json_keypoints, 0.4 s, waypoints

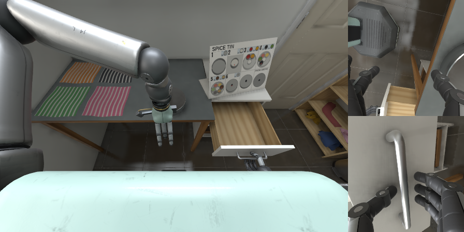R 274 -449 676, 88 1 -47, -47 -1 -88, 29, tips 0 -25 144, 23 22 146, 0 22 147, -23 22 146. L 369 43 901, -1 1 -100, 99 11 -1, 91, tips 0 54 148, 23 -92 137, 0 -55 149, -23 -92 137. Base. Head 0 58. Camera 121 -2 1375, 53 0 -85, 0 -100 0
{"right": {"points": [167.7, -449.7, 732.4, 285.1, -448.8, 697.6, 262.0, -449.1, 654.2], "thumb": [0.0, -24.6, 144.3], "index": [23.0, 22.4, 146.4], "middle": [0.0, 22.2, 146.8], "ring": [-23.0, 22.0, 146.3]}, "left": {"points": [369.4, 42.4, 1021.3, 423.8, 49.6, 901.0, 313.3, 36.9, 901.7], "thumb": [0.0, 54.3, 147.6], "index": [23.0, -91.7, 137.4], "middle": [0.0, -54.6, 149.0], "ring": [-23.0, -91.5, 137.5]}, "base": [0.0, 0.0, 0.000], "head": [0.000, 1.012]}

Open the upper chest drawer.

{"right": {"points": [172.6, -448.8, 734.5, 292.8, -448.8, 704.8, 263.7, -449.2, 650.6], "thumb": [0.0, -37.3, 146.3], "index": [23.0, 22.5, 146.4], "middle": [0.0, 22.2, 147.1], "ring": [-23.0, 22.1, 146.3]}, "left": {"points": [370.3, 43.5, 1021.0, 441.4, 52.5, 900.2, 296.4, 34.6, 901.9], "thumb": [0.0, 75.9, 145.2], "index": [23.0, -74.1, 146.8], "middle": [0.0, -74.4, 146.7], "ring": [-23.0, -74.3, 146.5]}, "base": [0.7, 0.1, 0.000], "head": [0.002, 1.012]}
